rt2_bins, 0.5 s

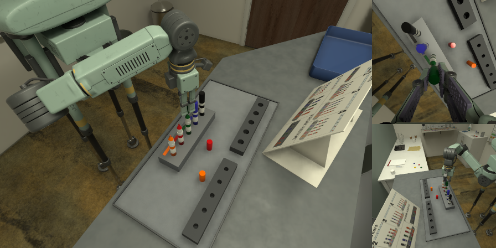R 582 70 192, 0 0 -100, 94 -34 0, 18. Base. Camera 934 -261 707, -46 42 -78, 73 69 -5

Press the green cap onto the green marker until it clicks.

0 127 130 121 128 128 128 237 128 128 128
